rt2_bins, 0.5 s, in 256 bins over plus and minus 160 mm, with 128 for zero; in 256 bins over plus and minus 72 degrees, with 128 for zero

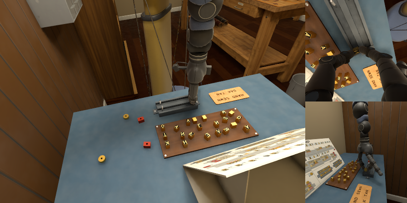R 272 -654 59, 0 0 -100, -10 100 0, 64, tips 0 -16 176, 15 16 179, -15 125 157. Base. Camera 353 -1179 528, -34 65 -68, 92 38 -10

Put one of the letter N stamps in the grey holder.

0 131 129 121 128 128 128 172 128 128 128 128 128 128 128 128 128 128 128 128
